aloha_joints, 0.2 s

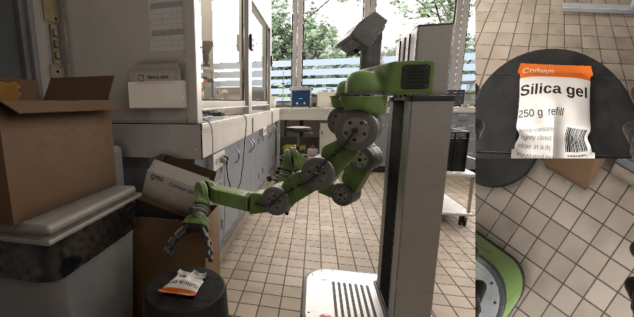R joints 32 -32 45 106 141 151 152, 369 -271 502, 24 27 -93, 57 -81 -9, 126, tips 18 -74 147, 18 74 147, -18 74 147, -18 -74 147. L joints -16 38 3 53 1 -133 -122, 601 234 494, -1 76 -65, 100 2 0, 126, tips 18 74 147, 18 -74 147, -18 -74 146, -18 74 146. Torso joints 330. Camera 203 1140 993, 24 -96 -18, -97 -24 -1
[-0.286, 0.656, 0.044, 0.930, 0.010, -2.324, -2.130, 1.00, 0.018, 0.074, 0.147, 0.018, -0.074, 0.147, -0.018, -0.074, 0.146, -0.018, 0.074, 0.146, 0.560, -0.560, 0.789, 1.857, 2.454, 2.634, 2.645, 1.00, 0.018, -0.074, 0.147, 0.018, 0.074, 0.147, -0.018, 0.074, 0.147, -0.018, -0.074, 0.147, 0.330]

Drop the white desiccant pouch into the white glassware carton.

[-0.280, 0.696, -0.022, 0.826, -0.070, -2.157, -2.146, 1.00, 0.018, 0.074, 0.147, 0.018, -0.074, 0.146, -0.018, -0.073, 0.147, -0.018, 0.073, 0.146, 0.560, -0.560, 0.789, 1.858, 2.454, 2.634, 2.645, 1.00, 0.018, -0.074, 0.147, 0.018, 0.074, 0.147, -0.018, 0.074, 0.147, -0.018, -0.074, 0.147, 0.330]
